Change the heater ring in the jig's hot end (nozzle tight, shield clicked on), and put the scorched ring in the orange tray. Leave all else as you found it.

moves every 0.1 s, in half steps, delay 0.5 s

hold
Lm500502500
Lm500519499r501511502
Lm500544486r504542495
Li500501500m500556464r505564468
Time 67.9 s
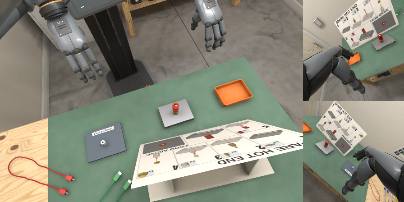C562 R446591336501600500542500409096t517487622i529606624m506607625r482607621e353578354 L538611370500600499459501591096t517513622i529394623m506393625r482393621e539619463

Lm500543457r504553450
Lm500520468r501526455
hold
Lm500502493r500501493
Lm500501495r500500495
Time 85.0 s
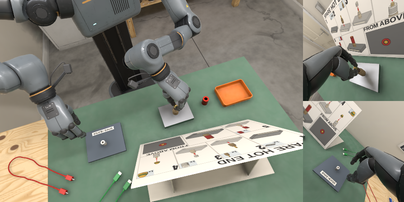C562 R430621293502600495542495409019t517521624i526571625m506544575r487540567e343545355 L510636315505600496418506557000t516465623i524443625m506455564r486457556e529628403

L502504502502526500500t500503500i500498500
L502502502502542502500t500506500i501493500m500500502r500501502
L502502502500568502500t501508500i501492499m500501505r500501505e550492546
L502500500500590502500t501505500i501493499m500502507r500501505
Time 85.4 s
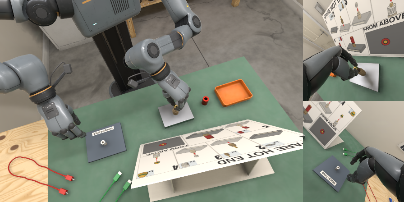C562 R430621293502600495542495409019t517521624i526571625m506544575r487540567e343545355 L510636315505600496420506559002t516466623i525441625m506455564r486457556e530628404

L504498499500600502500i500498500m500501508r500501505
L502498498498604502500m500500506r500501505
L501498496498602502500t500499500r500501505
L501498496498602502500m500500502
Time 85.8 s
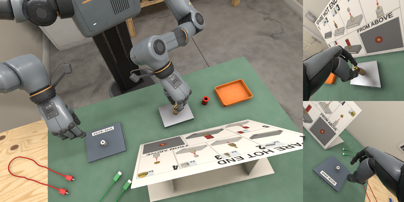C562 R430621293502600495542495409019t517521624i526571625m506544575r487540567e343545355 L510637315503600496443505582010t516472623i525436625m506455565r487458558e537627410

L501496496498604502500
L499496496500602502500m500500501
L499496496500602502500
L497498496501602504500
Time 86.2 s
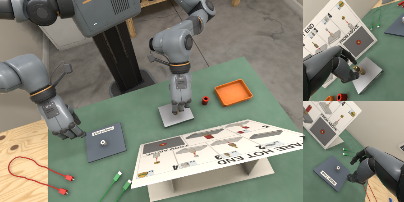C562 R430621293502600495542495409019t517521624i526571625m506544575r487540567e343545355 L510637315500600495514505599013t517474623i525433625m506456574r487459565e547622419

L495498497501602504500
L496498499500602502500
L494498501500604502500
L494498501500600502500e440442411
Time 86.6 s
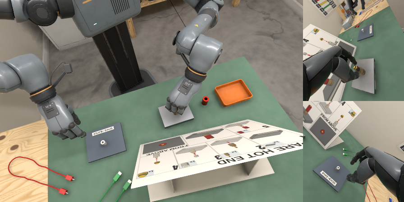C562 R430621293502600495542495409019t517521624i526571625m506544575r487540567e343545355 L511637314497600497579504561012t517473623i525434625m506456575r487459566e551612413

L494496501500588502500e447432426
L496496501500570500500e458430442
L498498500500540498500
hold
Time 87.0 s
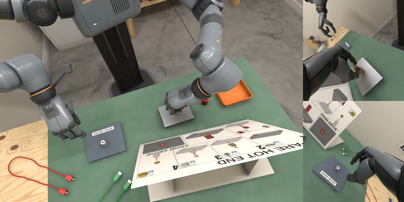C562 R430621293502600495542495409019t517521624i526571625m506544575r487540567e343545355 L510637314495600500599505490012t517473623i525434625m506456575r487459566e542603395

L500498502502502500500
hold
L500500500
Lt500499501i500503500
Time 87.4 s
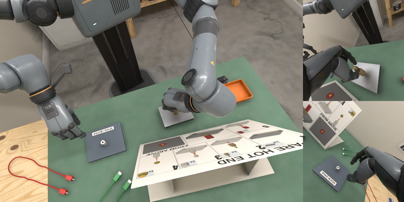C562 R429621293502600495542495409019t517521624i526571625m506544575r487540567e343545355 L509637314495600503582505443012t517473623i525434625m506456575r487459566e534591383

R500500500 L500500500500498500500t500496501i499505500e504492501
L502498500500496500500t500496500i499506500e506488501
L502498500t500494500i499506500e507488505
L500498500500496500500t500494500i499506500e507492505
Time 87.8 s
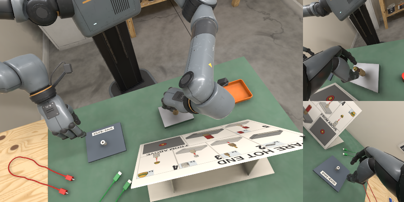C562 R430621293502600495542495409019t517521624i526571625m506544575r487540567e343545355 L509637314495600503582506442012t517473623i525434625m506456575r487459566e533591382

L500500500500496500500t500495500
L500500500500496500500t501498499i500504499
L500500500500494500500t501494498i499508497m500500498r500500499
L500502500500492500500t501490496i499511495m500500497r500500497
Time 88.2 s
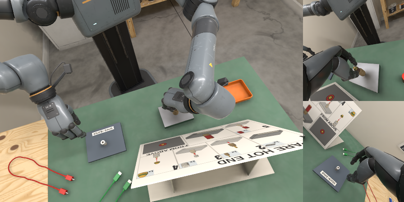C562 R430621293502600495542495409019t517521624i526571625m506544575r487540567e343545355 L509637314495600503583506444005t517469624i525439625m506456575r487459566e534589383

L500500500500490500500t501489496i499511495
L502500500500484500500t502488496i499512495m500500497r500500497
L502500500498466500500t503488496m500500497r500500497
L502500500498446500500m500500497
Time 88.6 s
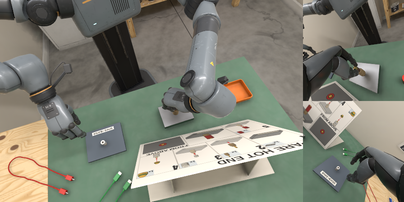C562 R430621293502600495542495409019t517521624i526571625m506544575r487540567e343545355 L509636314495600503585506447002t517467624i524442625m506456575r487459566e535589383

L502502500500426500500t503488496i499513495m500500497r500500497
L504502499500410500500m500500497r500500497
L504500501500404500500m500500497
L504500501500402500500m500500497r500499497
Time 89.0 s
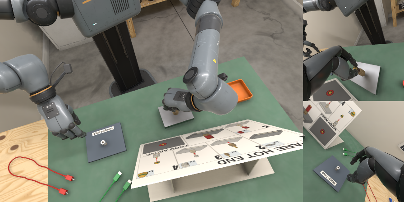C562 R430621293502600495542495409019t517521624i526571625m506544575r487540567e343545355 L509637314495600502594505465000t515466623i524443624m506456570r487459562e539590387

L504500499500404500500
L504502501498404500500t504489497m500499498
L504502501498404498500m500499498r500499499
L503502504500406498500
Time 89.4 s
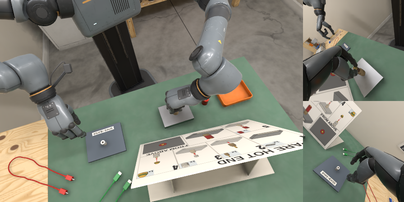C562 R430621293502600495542495409019t517521624i526571625m506544575r487540567e343545355 L510637314495600499597505522000t515465622i524443625m506456567r487459559e553595403

L503504504500406500500
L502504502498406500500
L501504504500404498500
L501504504500402498500
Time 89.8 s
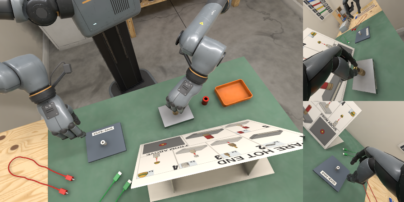C562 R430621293502600495542495409019t517521624i526571625m506544575r487540567e343545355 L510636314497600496559505581000t515465623i524443625m506455564r487458557e560595418

L501504504502400498500
L501504504502402498500e453516427
L499504504501414496500
L499504504503430495500
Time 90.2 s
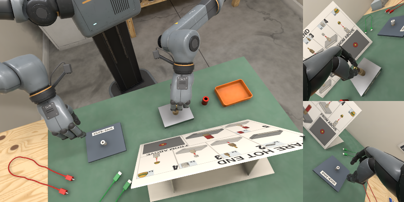C562 R430621293502600495542495409019t517521624i526571625m506544575r487540567e343545355 L510636315499600495493505600000t516465623i524443625m506455563r486457556e558601418

L501502504504458497500
hold
L501504504
hold
